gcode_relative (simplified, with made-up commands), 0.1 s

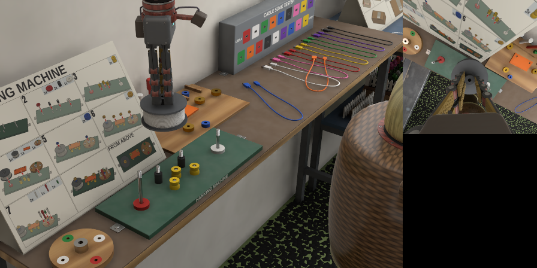R 515 255 210, 0 -2 -100, 49 -87 2, 24. Base. Camera -178 1136 761, 48 -71 -51, -83 -56 0

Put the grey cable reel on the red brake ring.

G91 G1 X1.0 Y22.8 Z1.3 A0.0 B0.0 C0.0 S0.3
